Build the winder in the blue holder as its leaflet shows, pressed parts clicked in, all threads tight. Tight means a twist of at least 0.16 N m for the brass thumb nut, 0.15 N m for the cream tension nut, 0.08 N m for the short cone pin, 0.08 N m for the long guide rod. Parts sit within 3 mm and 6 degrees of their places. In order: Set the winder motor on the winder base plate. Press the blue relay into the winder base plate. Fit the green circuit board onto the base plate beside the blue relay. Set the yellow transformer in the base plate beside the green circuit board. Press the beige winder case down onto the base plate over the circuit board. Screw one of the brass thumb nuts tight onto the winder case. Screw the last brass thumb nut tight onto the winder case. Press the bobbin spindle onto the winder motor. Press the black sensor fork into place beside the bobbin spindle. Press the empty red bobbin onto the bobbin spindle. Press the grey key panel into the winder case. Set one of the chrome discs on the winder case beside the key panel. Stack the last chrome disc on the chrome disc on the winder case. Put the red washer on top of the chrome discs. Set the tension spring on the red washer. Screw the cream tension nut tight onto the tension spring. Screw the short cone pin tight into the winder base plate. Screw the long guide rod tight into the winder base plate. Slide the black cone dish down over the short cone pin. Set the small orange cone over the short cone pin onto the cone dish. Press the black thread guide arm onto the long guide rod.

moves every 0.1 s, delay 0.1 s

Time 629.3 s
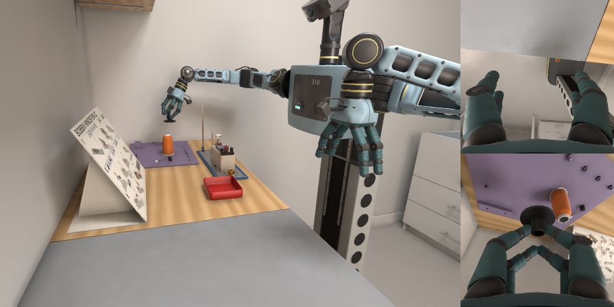C517 R432555588459584465565500424016t518486631i519517631m481506628r481495627e531512611 L568547391500600500463500593112t519566631i519434631m481434631r481566631e639515380

B518541476
B513529483
B508517490
hold
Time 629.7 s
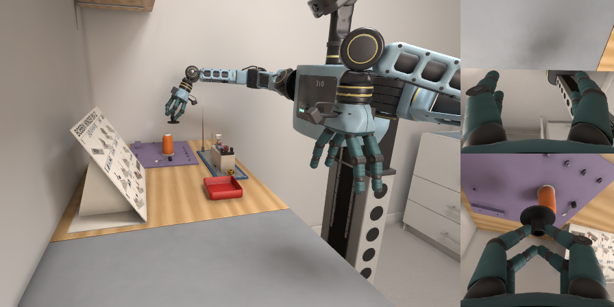C517 R438555579456584468559500419016t518486631i519517631m481506628r481495627e538512597 L559547374500600500469500595112t519566631i519434631m481434631r481566631e630515359

hold
hold
hold
Rt500511496i500479491
